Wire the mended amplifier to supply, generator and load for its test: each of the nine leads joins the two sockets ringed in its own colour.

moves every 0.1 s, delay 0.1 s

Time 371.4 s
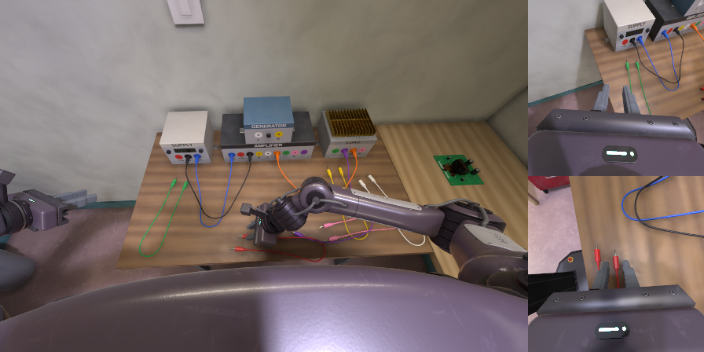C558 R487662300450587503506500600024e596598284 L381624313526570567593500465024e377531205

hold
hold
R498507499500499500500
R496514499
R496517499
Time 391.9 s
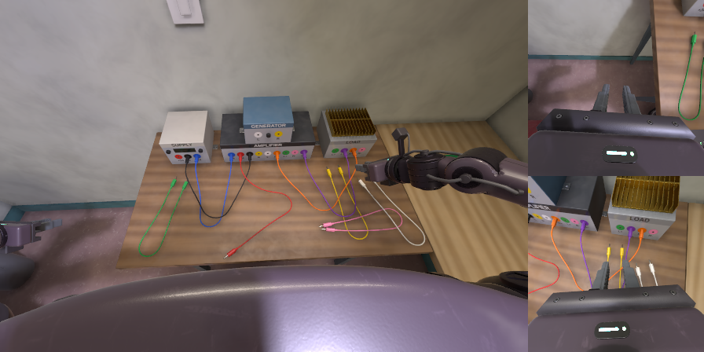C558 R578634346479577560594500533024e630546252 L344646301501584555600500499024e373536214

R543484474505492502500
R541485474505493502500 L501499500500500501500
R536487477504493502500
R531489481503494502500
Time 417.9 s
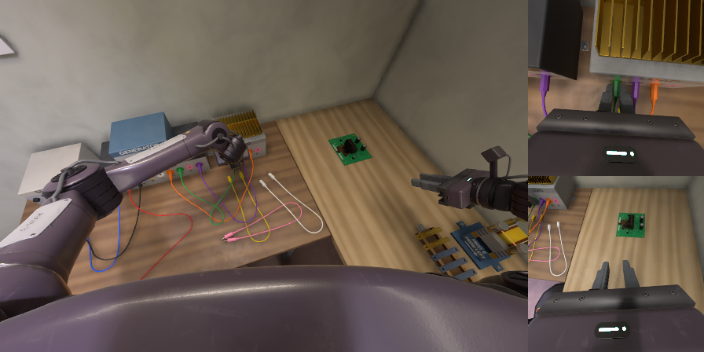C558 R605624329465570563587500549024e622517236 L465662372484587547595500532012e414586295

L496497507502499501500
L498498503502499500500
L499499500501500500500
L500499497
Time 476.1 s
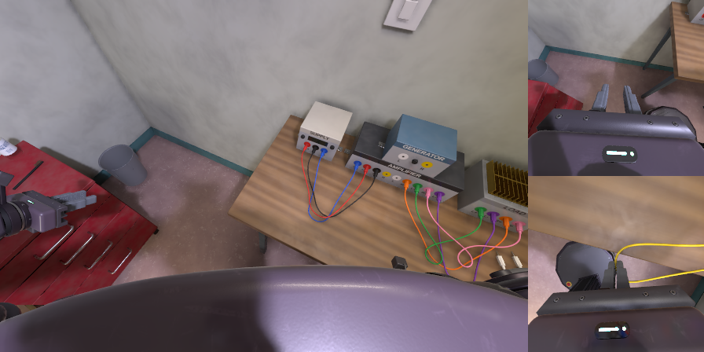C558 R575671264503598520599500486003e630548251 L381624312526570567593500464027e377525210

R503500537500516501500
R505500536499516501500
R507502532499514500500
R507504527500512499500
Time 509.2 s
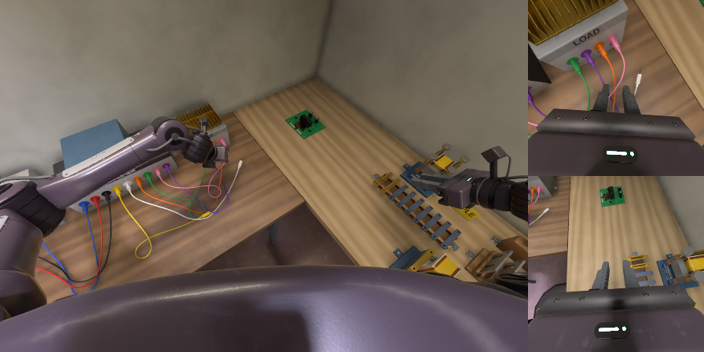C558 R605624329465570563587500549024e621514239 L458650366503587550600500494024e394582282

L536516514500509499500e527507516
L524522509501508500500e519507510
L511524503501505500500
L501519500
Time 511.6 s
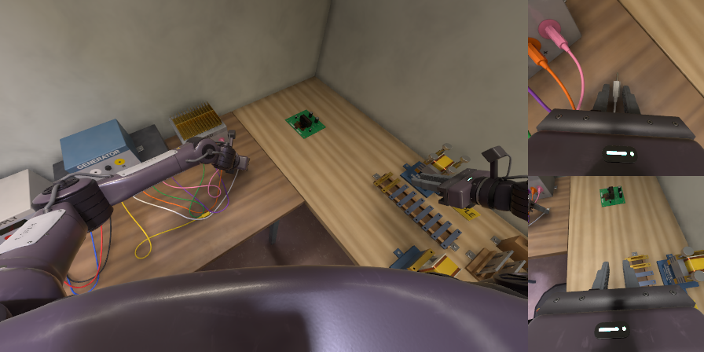C558 R605624329465569563587500549024e621514239 L472672373510587549598500480024e409590289

hold
hold
hold
L499497499
L499489497
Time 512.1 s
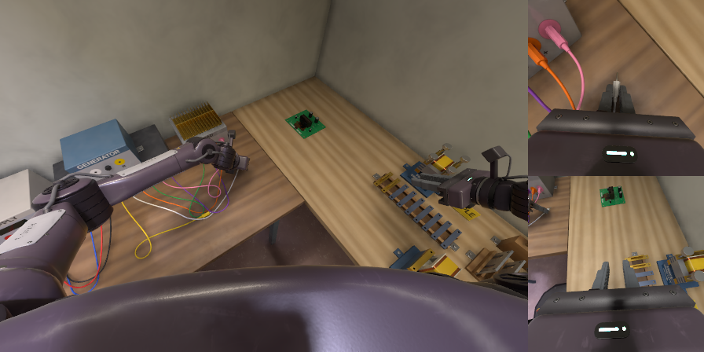C558 R605624329465569563587500549024e621514239 L472672373510587549598500480012e409590289

L501481495
L508475488e496493502
L518475479499500500500
L528484471494500502500
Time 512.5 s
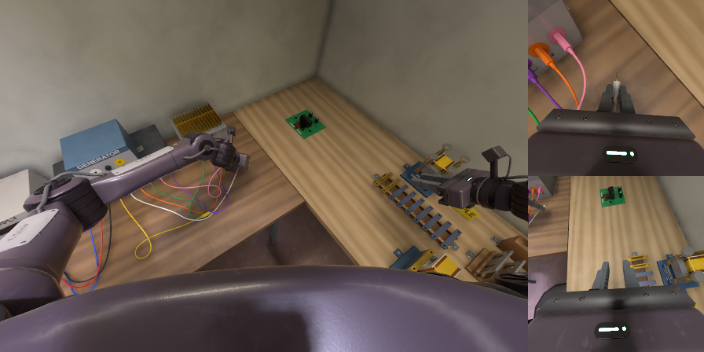C558 R605624329465569563587500549024e621514239 L474665370511587549598499480012e407588289

L536495465487500503500
L538499461485500504500
L535500458484500504500e542505513
L529498453485500503500e535498513
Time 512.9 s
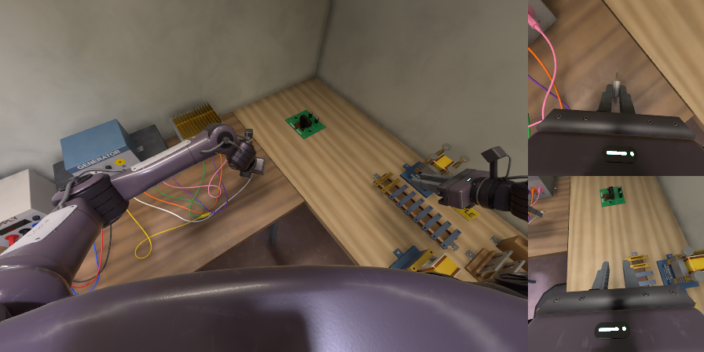C558 R605624329465569563587500549024e621514239 L488661357507593535598500480012e418591293

L521495449486500503500e524489514
L511492446488500503500e512478516
L501490446490500502500e500469518
L487488451493500501500e485470512
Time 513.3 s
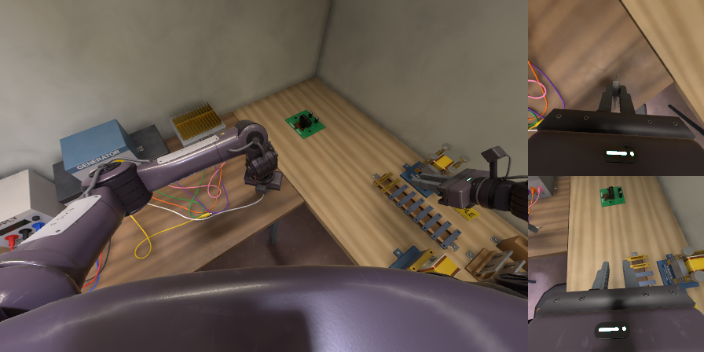C558 R605624329465569563587500549024e621514239 L498659335503599516598500480012e427587299

L474487457e474474505
L463486467e465471500
L454486476e459466496
L450486483499500500500e457460492
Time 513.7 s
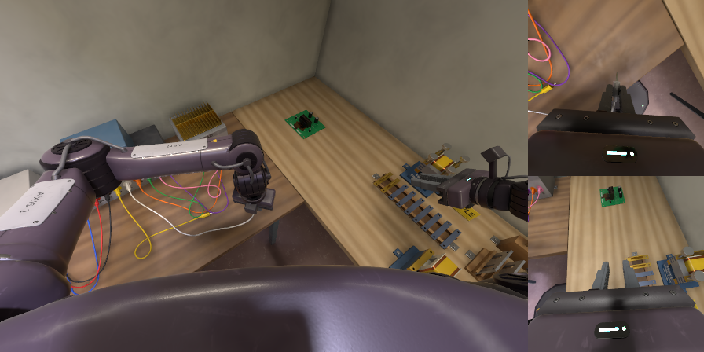C558 R605624329465569563587500549024e621514239 L489654317502599511598500479012e416574301

L449487487e458461486
L449487489499498500500e458469478
L449487490499495500500
L450487491500491500500
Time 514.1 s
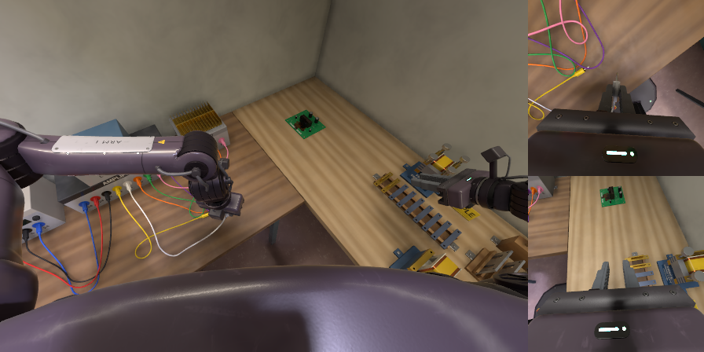C558 R605624329465569563587500549024e621514239 L468648311502599510598500481012e396558294

L450488492500488500500
L450489495500487500500
L450490497500486501500
L451491498500485501500
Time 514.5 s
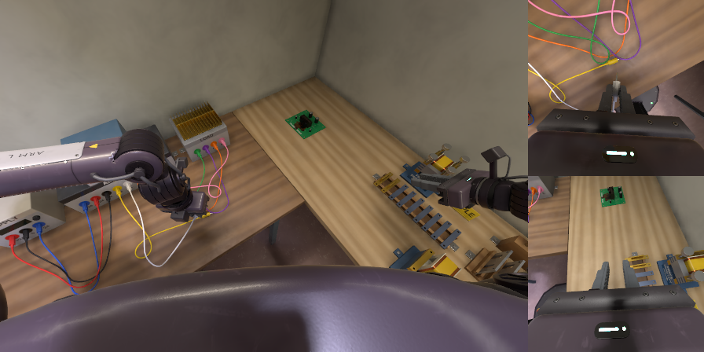C558 R605624329465569563587500549024e622514239 L446643308501599510600499497012e379554276

L451492499500486500500
L450492501500486500500
L450491502501485500500
L449491503504485501500
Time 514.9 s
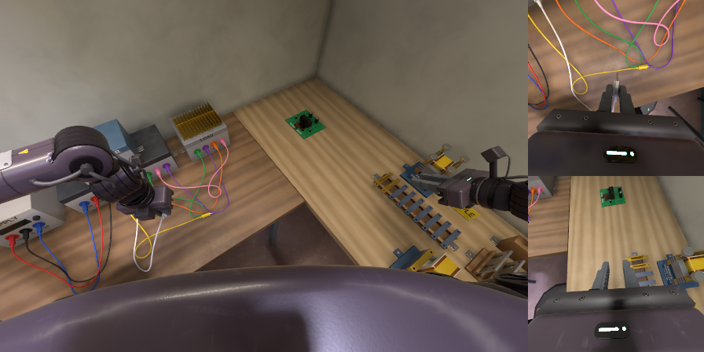C558 R605624329465569563587500549024e622514239 L424639307499599510598500519012e370552256

L451492503507486503500
L460494503507489503500
L470496504507492503500
L474496506507493504500
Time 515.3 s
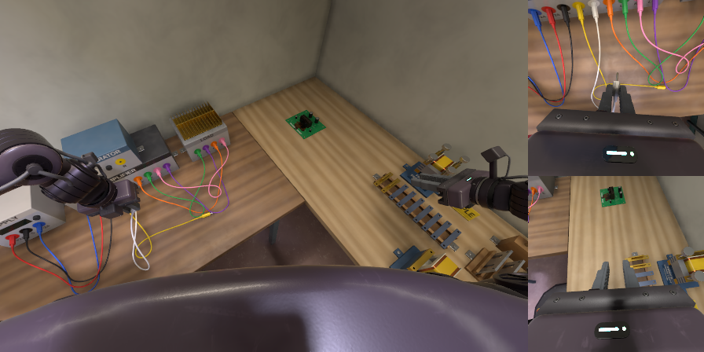C558 R606624329465569563587500549024e622514240 L404636309493598517592500539012e368550238

L473496507507492504500
L466497514510491505500
L459499521512491507500
L463500525513493507500
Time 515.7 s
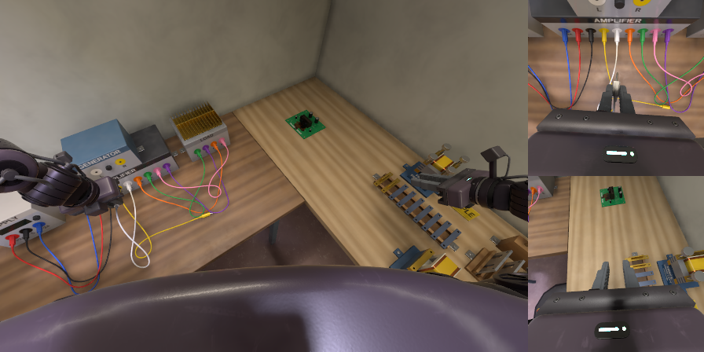C558 R605624329465569563587500549024e622515240 L390634313484595528587500550012e368550231

L470500527513496507500
L478499524509499505500
L486499518
L494499509501500501500
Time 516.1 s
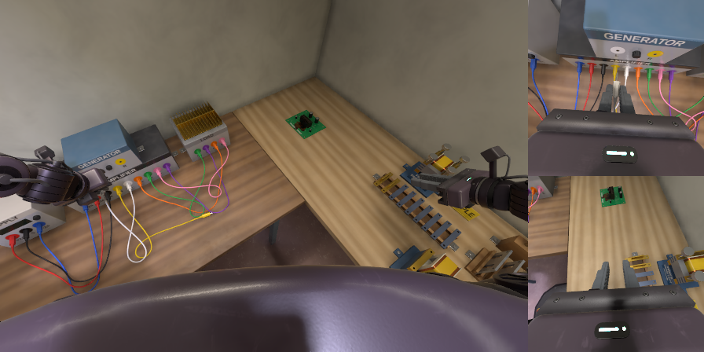C558 R606624329465569563587500549024e622515240 L377634324473587541583500556012e368549229

L499499502
hold
hold
L500500499
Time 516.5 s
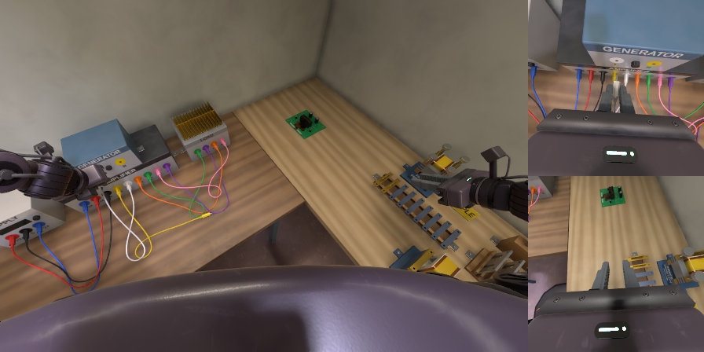C558 R606624329465570563587500549024e622514240 L375634326472586542583500556012e368550231

L499500500
L496500504
L493500508500499500500
L492501508
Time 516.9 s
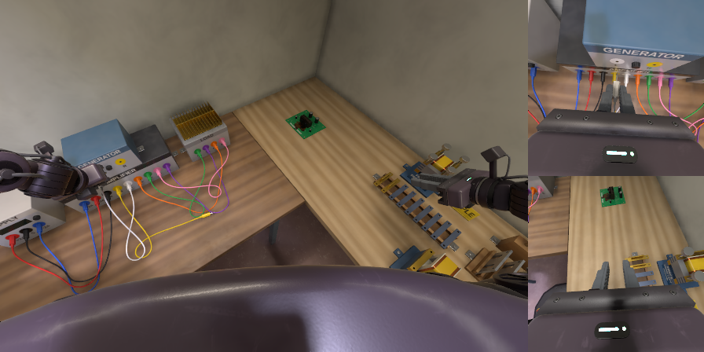C558 R605624329465569563587500549024e622514240 L374634327472586542583500556012e368550232

L494500507
L495499506
L496499505
L496499505
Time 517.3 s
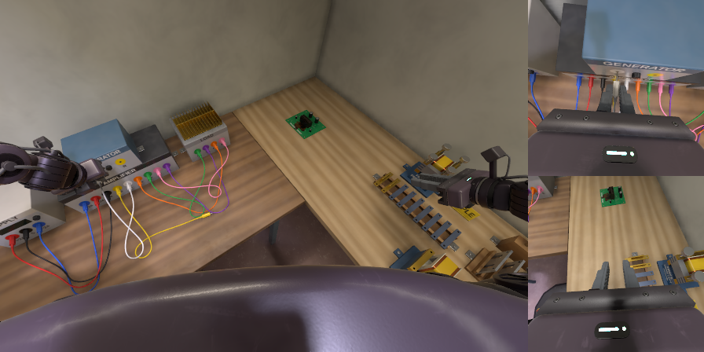C558 R606624329465569563587500549024e622514240 L371635331472587541582500557012e368550234

L496499506
hold
hold
L496499505
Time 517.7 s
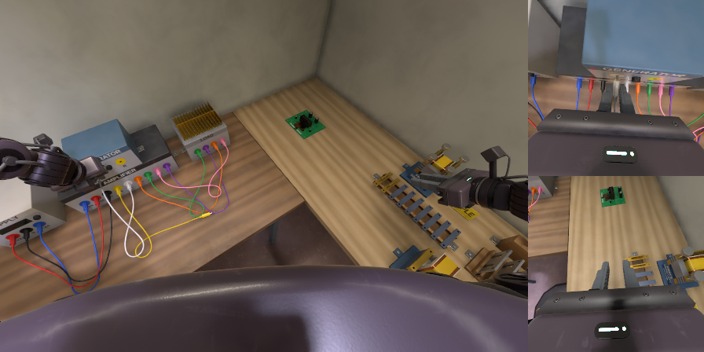C558 R605624330465569563587500549024e622515240 L370635333472587541582500557012e368550237

L494499508
L493498509502500501500
L493498509
L492497511503499501500
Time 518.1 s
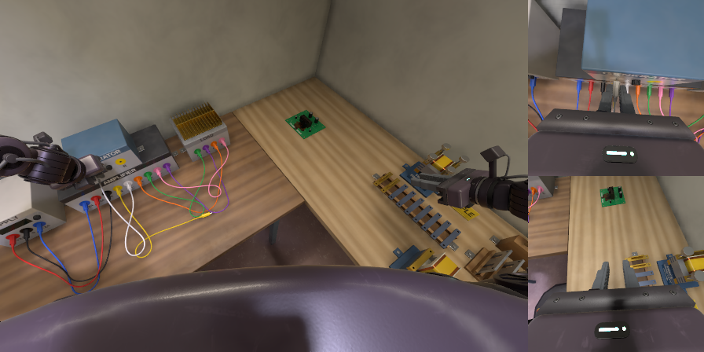C558 R605624330465569563587500549024e622515240 L369635334472587541583500556012e367551238

L491497513504499502500
L491497513
hold
L495498506503499501500
